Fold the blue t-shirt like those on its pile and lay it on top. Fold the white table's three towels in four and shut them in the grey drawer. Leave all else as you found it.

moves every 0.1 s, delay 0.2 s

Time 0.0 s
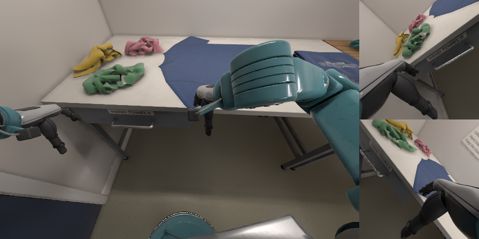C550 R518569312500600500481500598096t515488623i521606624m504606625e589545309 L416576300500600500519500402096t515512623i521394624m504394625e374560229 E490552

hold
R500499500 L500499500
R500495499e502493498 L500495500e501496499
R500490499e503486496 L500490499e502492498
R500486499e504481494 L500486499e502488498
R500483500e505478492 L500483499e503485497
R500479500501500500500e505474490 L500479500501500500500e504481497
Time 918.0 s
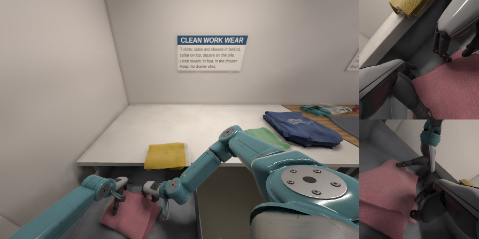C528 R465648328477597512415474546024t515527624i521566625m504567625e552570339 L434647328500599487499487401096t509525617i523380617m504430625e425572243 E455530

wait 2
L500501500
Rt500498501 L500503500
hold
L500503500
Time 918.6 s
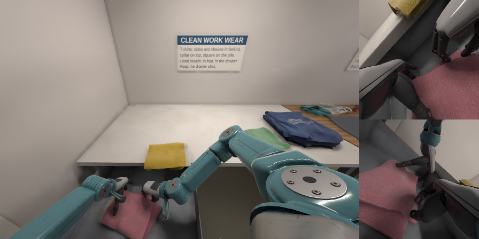C528 R465648328477597512415474546024t515527624i521566625m504567625e552570339 L434648328499599487499487401096t509526617i523380617m504430625e425572243 E455530

L500503500
L500503500
Rt500498500
hold
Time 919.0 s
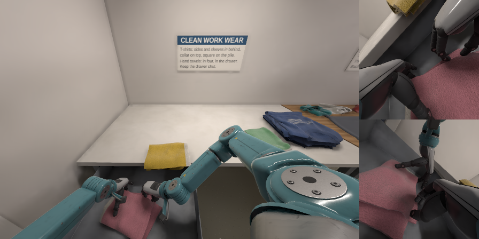C528 R465648328477597512415474546024t515527625i521566625m504567625e552570339 L434649328499599487499487401096t509526617i523380617m504430625e426573243 E455530

hold
R500499500
R501495500
R501493501
R500492503
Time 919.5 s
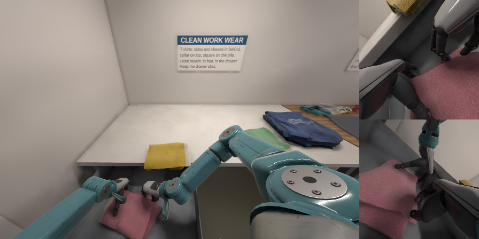C528 R465648328477597512415474546024t515527624i521566625m504567625e553570339 L434649328499599487499487401096t509526616i523380617m504430625e426573243 E455530

R501495506t501500500
R503499508t500501500
R505501509
R504502507
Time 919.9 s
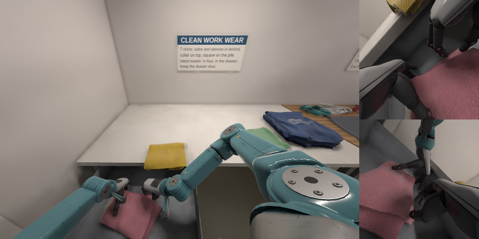C528 R465645329477597512415474546026t515526625i521566625m504567625e554568340 L434649328499599487499487401096t509526616i523380617m504430625e426573243 E455530

R502506504
R501509501
R500509500
R500507500
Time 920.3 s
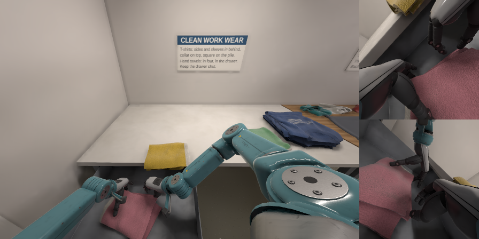C528 R467647332477597512415474547025t515527625i521566625m504567625e556568340 L434649328499599487499487401096t509526616i523380617m504430625e426573243 E455530

hold
R500503500
R500503500 L500501501
hold
hold
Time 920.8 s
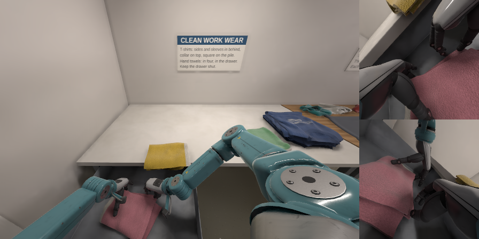C528 R466649332477597512415474546023t515528624i521566625m504567625e555570339 L434649328499599487499487401096t509526616i523380617m504430625e426573243 E455530

hold
Rt501498500 L498500500
L496500501
L494500501
L495501501
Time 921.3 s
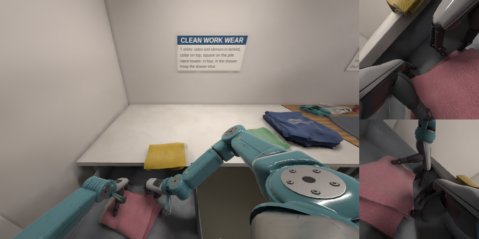C528 R466649332477597512415474546023t515528624i521566625m504567625e555570339 L434649328499599487499487401096t509526616i523380617m504430625e427573243 E455530

Rt501497501 L495501501
L495500501
L495500501
L494500501
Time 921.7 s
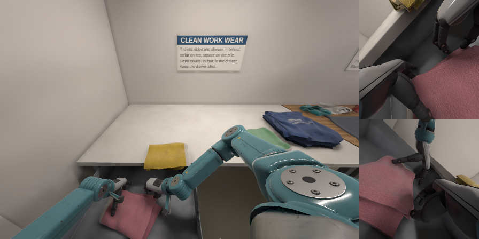C528 R466649332477597512415474546023t515528624i521566625m504567625e555570339 L432649328499599487499487401096t509526616i523380617m504430625e427573243 E455530

L495500501
Rt501497501 L495500501
hold
hold
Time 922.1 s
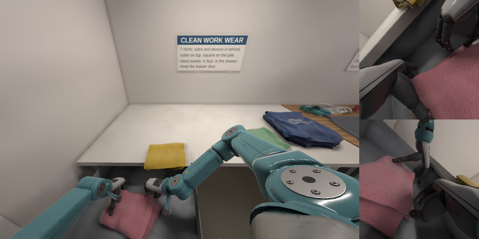C528 R466649332477597512415474546023t515528624i521566625m504567625e555570339 L429649328499599487499487401096t509526616i523380617m504430625e427573243 E455530

Rt501496500
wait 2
Rt501496501 L498500501500499500500
L497500501
L496500501501499500500
L496500501500499500500
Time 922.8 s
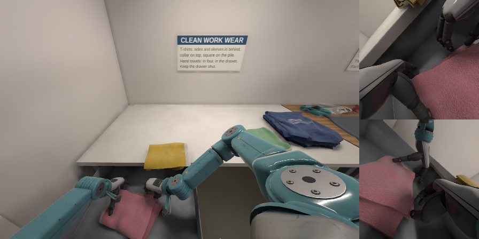C528 R466649332477597512415474546024t515527624i521566625m504567625e555570339 L429649329500599487499487401096t509527616i523380617m504430625e428573244 E455530

L496500500500498500500
L497500501
L495500501500499500500
Rt500496501 L496500501500498500500
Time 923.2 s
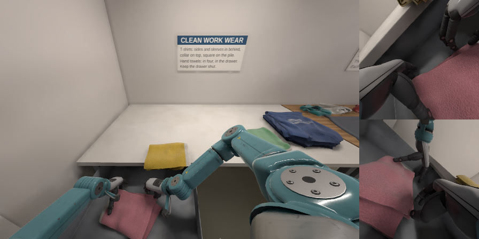C528 R466649332477597512415474546024t515527624i521566625m504567625e555570339 L427649329500599488501488401096t509527616i523380617m504430625e428573244 E455530

L496500500
L496499500500499500500
hold
L499500501
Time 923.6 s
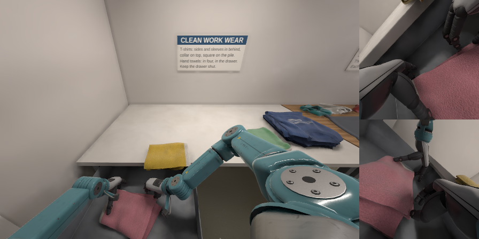C528 R466649332477597512415474546024t515527624i521566625m504567625e555570339 L426649329500599488503488401096t509527616i523380617m504430625e428573244 E455530

hold
Rt501496501
hold
L499500500
